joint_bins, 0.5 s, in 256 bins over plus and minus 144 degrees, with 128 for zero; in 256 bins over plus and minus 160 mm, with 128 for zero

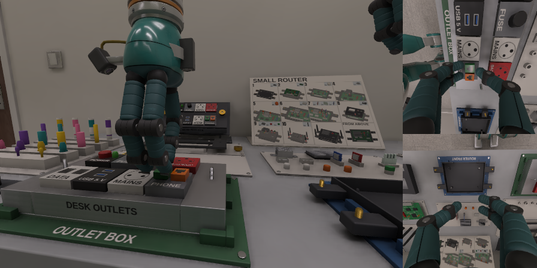R joints 127 85 -65 117 118 -104 -24, 414 -231 216, 0 0 -100, 0 100 0, 30, tips 0 -24 146, 12 23 147, -12 23 147. L joints 149 59 -108 127 -67 64 82, 376 80 73, -3 -1 -100, 100 -7 -3, 21, tips 0 20 145, 12 -19 146, -12 -19 146. Torso joints 358. Base. Camera 184 10 132, 98 11 -16, 11 -99 0

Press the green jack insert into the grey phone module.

128 128 128 128 128 128 128 62 128 128 128 128 128 128 128 128 128 129 128 128 132 126 127 134 47 128 128 128 128 128 128 128 128 128 128 128 128 128
